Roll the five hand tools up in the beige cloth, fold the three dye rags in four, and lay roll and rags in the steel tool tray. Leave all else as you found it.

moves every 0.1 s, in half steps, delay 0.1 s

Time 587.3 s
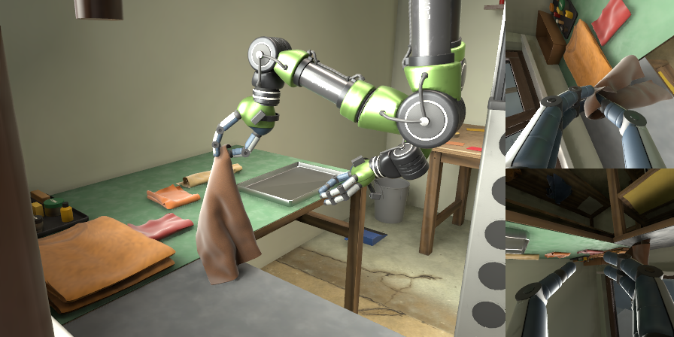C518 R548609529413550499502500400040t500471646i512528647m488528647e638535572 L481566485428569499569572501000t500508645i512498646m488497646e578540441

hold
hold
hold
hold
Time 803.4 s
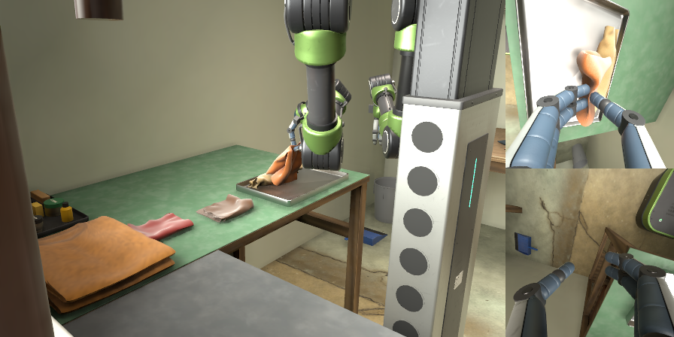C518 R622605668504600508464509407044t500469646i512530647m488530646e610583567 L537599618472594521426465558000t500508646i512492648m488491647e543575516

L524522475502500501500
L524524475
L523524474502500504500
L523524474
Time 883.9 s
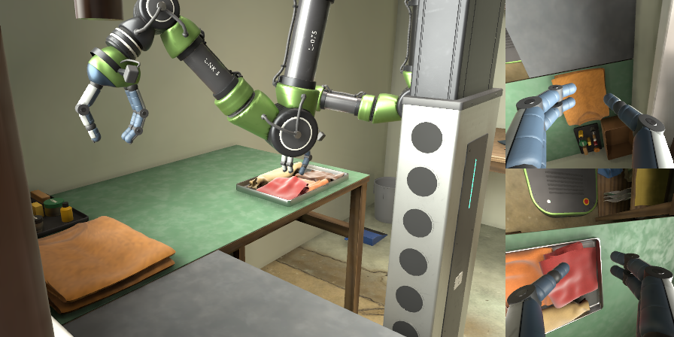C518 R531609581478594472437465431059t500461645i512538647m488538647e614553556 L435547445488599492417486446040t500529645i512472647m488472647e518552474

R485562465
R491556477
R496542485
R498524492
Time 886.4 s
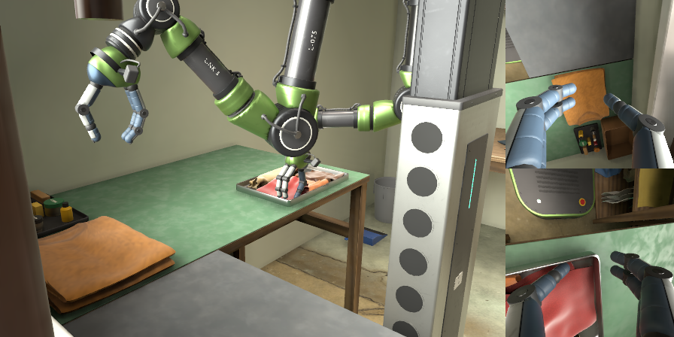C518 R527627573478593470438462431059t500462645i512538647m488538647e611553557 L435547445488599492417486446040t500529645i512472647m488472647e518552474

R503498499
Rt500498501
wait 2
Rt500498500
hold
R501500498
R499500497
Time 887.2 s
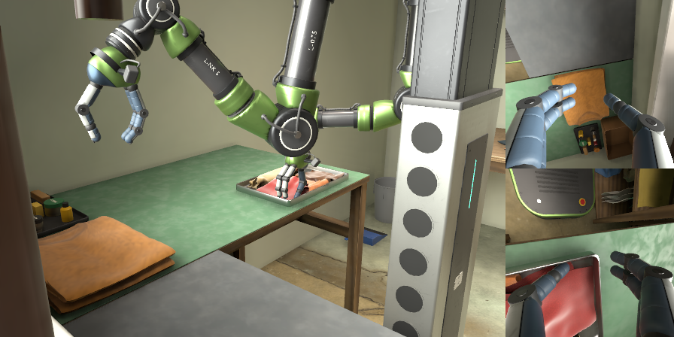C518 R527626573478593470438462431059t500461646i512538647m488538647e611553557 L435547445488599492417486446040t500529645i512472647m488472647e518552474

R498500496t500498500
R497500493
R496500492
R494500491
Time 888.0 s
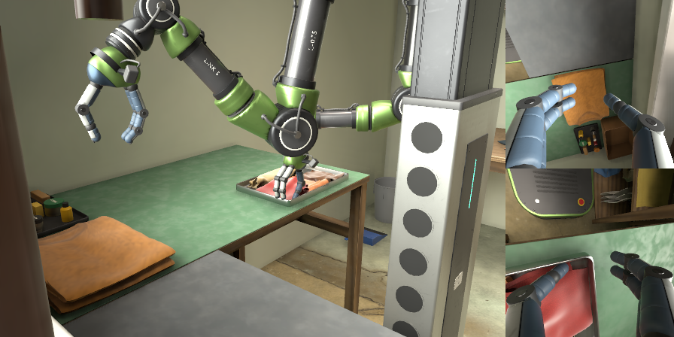C518 R526626571478593470438463431061t500460645i512538647m488538647e610553557 L435547445488599492417486446040t500529645i512472647m488472647e518552474

R493500493
R494500491
R494500491
R494500491
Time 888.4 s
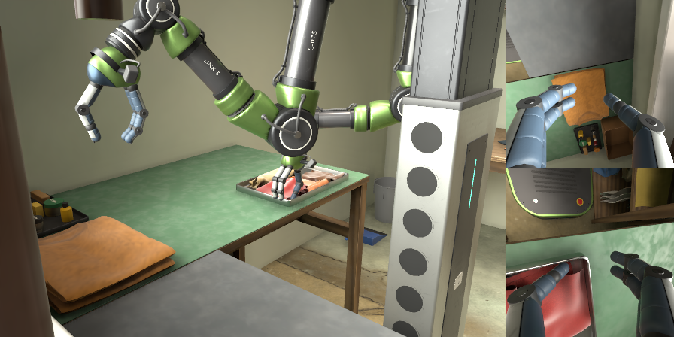C518 R524627570478593470438463431059t500461645i512538647m488538647e609553558 L435547445488599492417486446040t500529645i512472647m488472647e518552474

R494500491
R493500493
hold
R498500496
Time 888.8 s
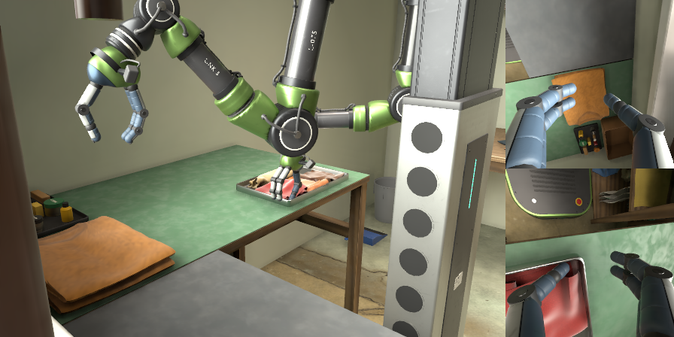C518 R523627569478593470438463431059t500461645i512538647m488538647e608553558 L435547445488599492417486446040t500529645i512472647m488472647e518552474

hold
Rt500499500
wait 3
R502492501
R502484501
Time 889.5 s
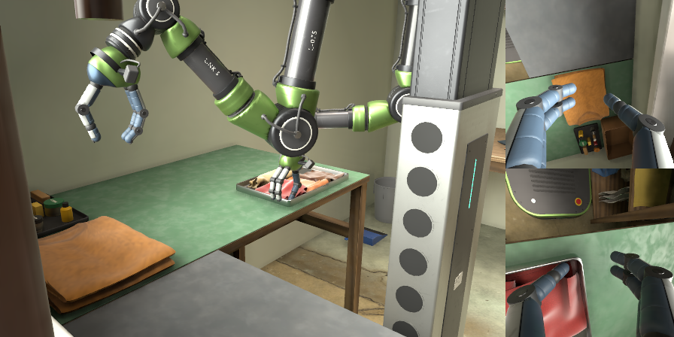C518 R522627568478593470438462431060t500461645i512538647m488538647e608553558 L435547445488599492417486446040t500529645i512472647m488472647e518552474

R502470501
R502458501
R503450507502500501500
R504446515503500502500
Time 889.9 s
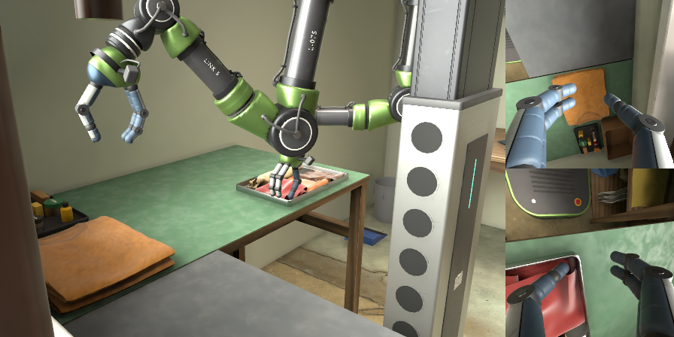C518 R522623569477593470438462431060t500460645i512538647m488538647e608553558 L435547445488599492417486446040t500529645i512472647m488472647e518552474

R506446523506500502500
R506446531506500502500
R505448532506500502500
R506448533506502502500
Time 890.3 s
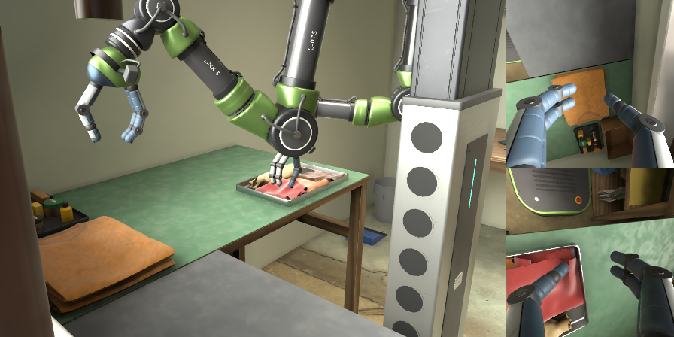C518 R523614572476593472438464431060t500460645i512538647m488538647e609553557 L435547445488599492417486446040t500529645i512472647m488472647e518552474

R506448533508502503500
R506448533508502503500
R505448532508500503500
R506448533509500501500
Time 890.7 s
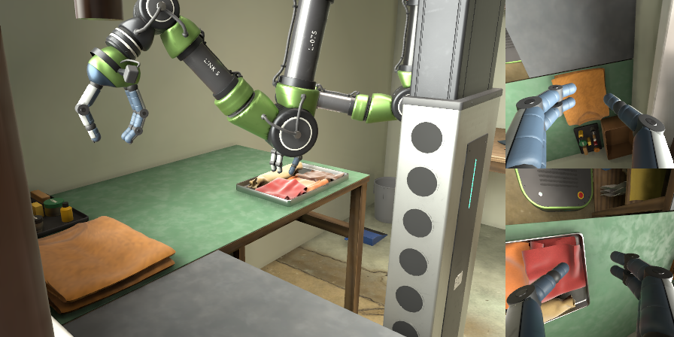C518 R523605577475594476438465430060t500460645i512538647m488538647e610553557 L435547445488599492417486446040t500529645i512472647m488472647e518552474

R505450532
R506454531506500502500
R505464525504500501500
R505474518504500501500
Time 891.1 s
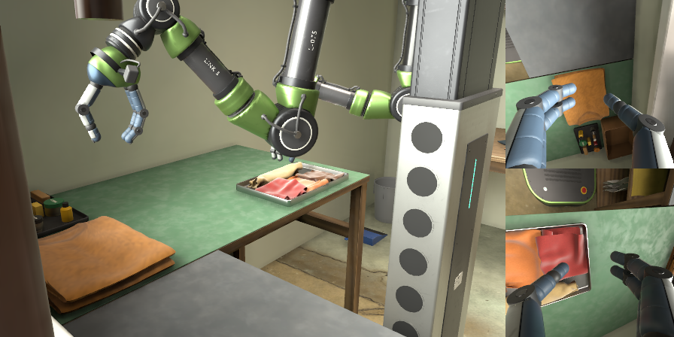C518 R524597583474594480438468428060t500460645i512538647m488538647e609553558 L435547445488599492417486446040t500529645i512472647m488472647e518552474

hold
R502492504
hold
hold
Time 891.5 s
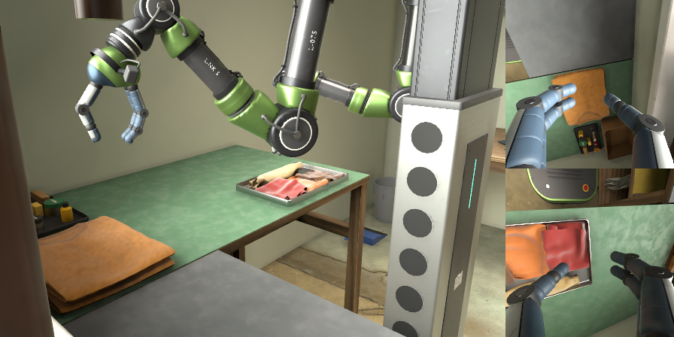C518 R524594585474595481438469428060t500460645i512538647m488538647e608553558 L435547445488599492417486446040t500529645i512472647m488472647e518552474

hold
R512494501t500496500i500504500m500505500
R524488504502500501500t500490500i500510500m500510500
R548478508503500502500t500491500
R567468512505500503500
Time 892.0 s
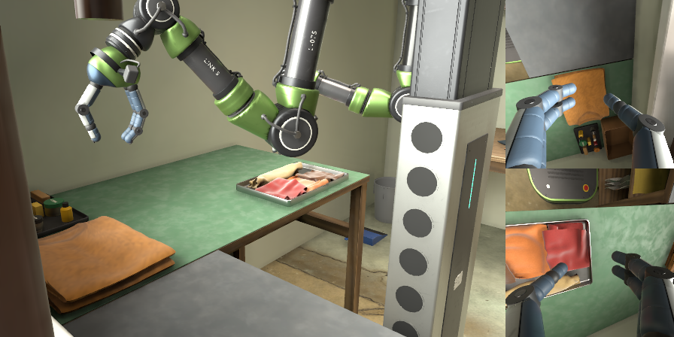C518 R525593586474595482438469428068t500457645i512542647m488542647e609553557 L435547445488599492417486446040t500529645i512472647m488472647e518552474

R584458516506500502500
R590454518506498502500
R593454520506498502500
R592454517506498502500
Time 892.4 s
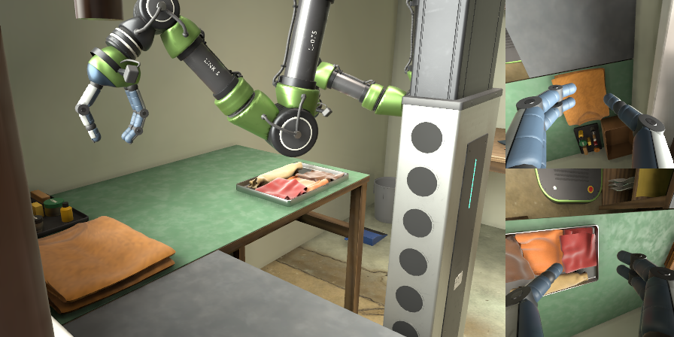C518 R537587588473595484439470427079t500451645i512547647m488547647e619553554 L435547445488599492417486446040t500529645i512472647m488472647e518552474

R592454517508500503500
R592452517508500503500
R592454517508500503500
R586456516506500502500
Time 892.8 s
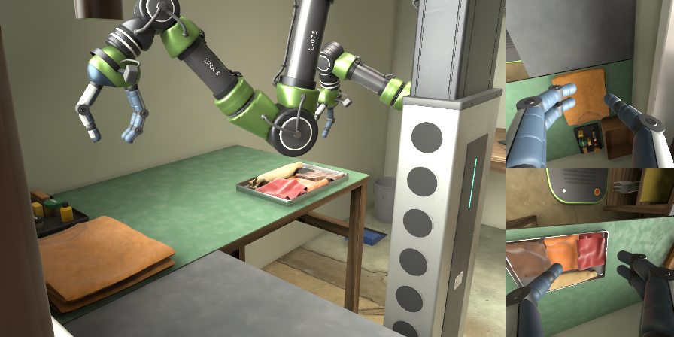C518 R552580591471595488440472425079t500451645i512548647m488547647e629550547 L435547445488599492417486446040t500529645i512472647m488472647e518552474

R570466512504498501500
R549476510504498501500
R528486505
hold
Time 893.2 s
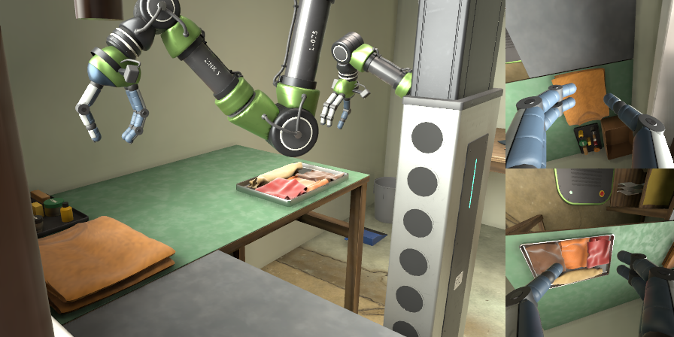C518 R564573593470595490441473424079t500451645i512548647m488547647e635547538 L435547445488599492417486446040t500529645i512472647m488472647e518552474

hold
hold
hold
hold
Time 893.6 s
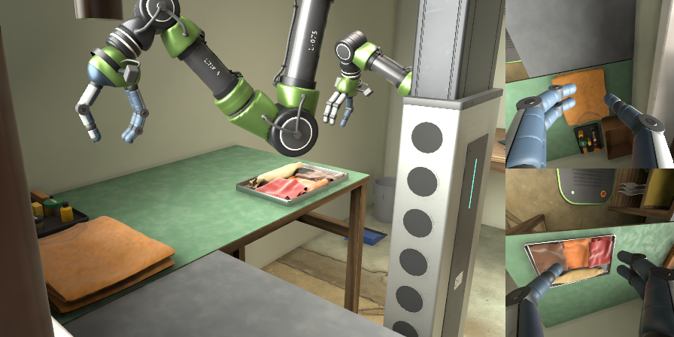C518 R566573594470595491441474424079t500451645i512548647m488547647e636547537 L435547445488599492417486446040t500529645i512472647m488472647e518552474

hold
hold
hold
hold
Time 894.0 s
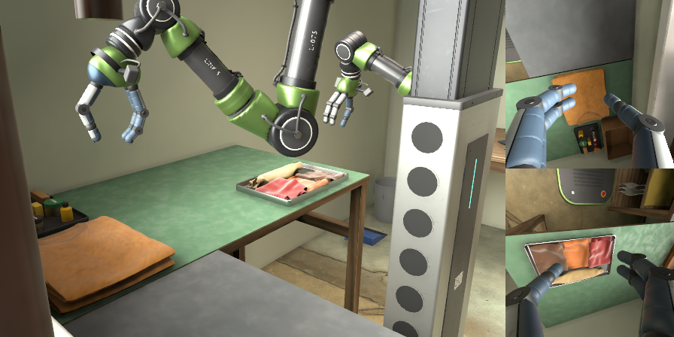C518 R566573594470595491441474424079t500451645i512548647m488547647e636547537 L435547445488599492417486446040t500529645i512472647m488472647e518552474

hold
hold
hold
hold
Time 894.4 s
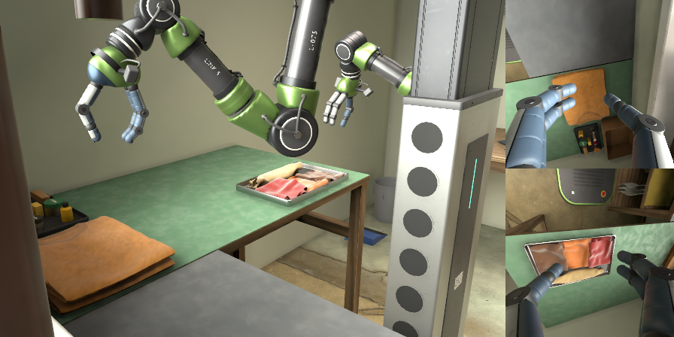C518 R566573594470595491441474424079t500451645i512548647m488547647e636547537 L435547445488599492417486446040t500529645i512472647m488472647e518552474

done
